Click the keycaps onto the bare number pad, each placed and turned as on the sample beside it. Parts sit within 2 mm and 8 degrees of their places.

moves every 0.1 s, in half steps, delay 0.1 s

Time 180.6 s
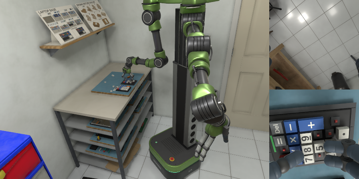C529 R463709674510599496593490466026t500477629i512521631m488521631e543641620 L563639370500600501588499548126t500575645i512426647m488426647e563560443

R509516500
R503526501
R501530502
R503534501
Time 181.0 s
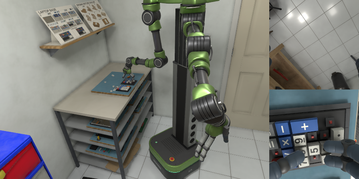C529 R465711674512599495593487466025t500479628i512521631m488521631e543642620 L563639370500600501588499548126t500575645i512426647m488426647e563560443

R505534502t500497503
R507526501t500496505
R509506500t500494507
R509488500498498496500t500487508i500505500m500505500
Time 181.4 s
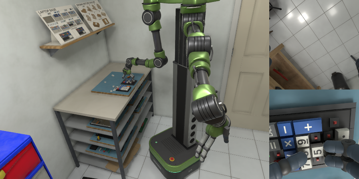C529 R464712674511599496593488466022t500482625i512521631m488521631e542642621 L563639370500600501588499548126t500575645i512426647m488426647e563560443

R509474505498496496500t500480507i500509500m500510500
R504468513499488498500t500479506m500509500
R496472538501472502500t500482503
R493480559501452506500t500498499
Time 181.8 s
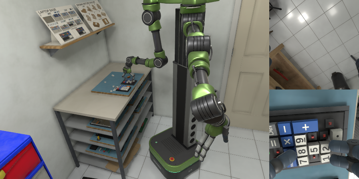C529 R465708676513599496595487471051t500461633i512529631m488530631e542642620 L563639370500600501588499548126t500575645i512426647m488426647e563560443

R490490589500428509500t500506497i500501500
R488496613499408512500t500508497
R485498632499396516500
R485500637497392517500
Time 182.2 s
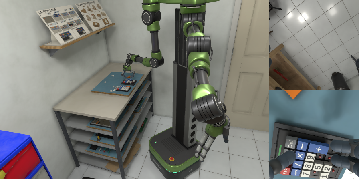C529 R464707688509600500599491507046t500467630i512530631m488531631e535643624 L563639370500600501588499548126t500575645i512426647m488426647e563560443

R485516623496404515500
R488528599495420513500
R493528563495448509500
R496518533
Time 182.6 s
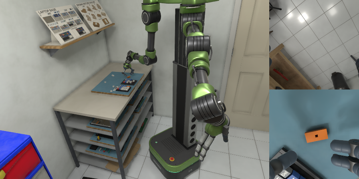C529 R461710706501600500584499555045t500468629i512530631m488531631e521643642 L563638371500600501588499548126t500575645i512426647m488426647e563560443

hold
R500502504
hold
hold
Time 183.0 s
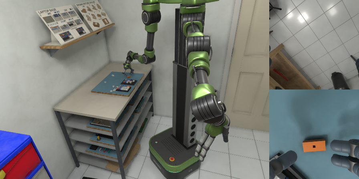C529 R461711709500600499579501561045t500468629i512530631m488531631e518642647 L563639370500600501588499548126t500575645i512426647m488426647e563560443

R502514504502500499500
R500526504
R501532502
R501530502t500504500i500496500m500496500
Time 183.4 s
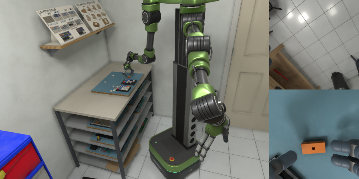C529 R461713709500600500579500561045t500468629i512530631m488531631e518642647 L563639370500600501588499548126t500575645i512426647m488426647e563560443

R501522502t500505500i500495500m500495500
R501516502t500505500i500495500m500495500
Rt500505500i500495500m500495500
Rt500505500i500495500m500495500
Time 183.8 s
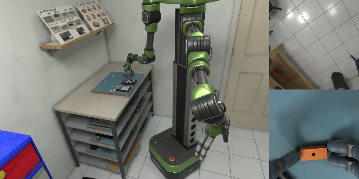C529 R461717709500600500579500561035t500473629i512525631m488526631e518642648 L563639370500600501588499548126t500575645i512426647m488426647e563560443

R501500502t500501499i500499499m500499499
R501498502t500502498i500499499m500498499
R501492502
R499486503t500504499i500497499m500497499
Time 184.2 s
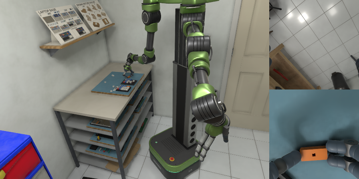C529 R461717709500600500579500561033t500474629i512524630m488525631e518642648 L563639370500600501588499548126t500575645i512426647m488426647e563560443

R499478503
R501474502
R501470502
R502468504
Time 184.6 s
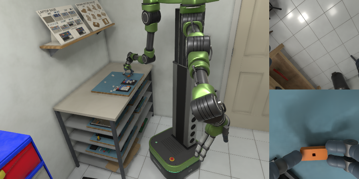C529 R461713709500600500579500561032t500475629i512524630m488524631e518642648 L563639370500600501588499548126t500575645i512426647m488426647e563560443

R505472506507502505500
R509480513520502513500
R516486523539506525500
R521486534557508534500
